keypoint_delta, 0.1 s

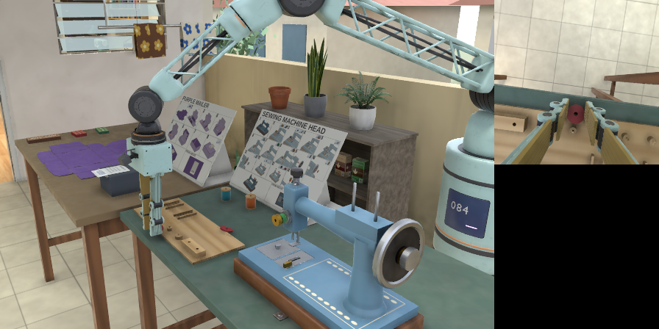R -268 567 1155, -2 100 -2, -57 0 82, 34. Base. Camera 610, 0 32 95, 100 1 0

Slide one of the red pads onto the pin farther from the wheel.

R500493500497500504503500496 B500500500
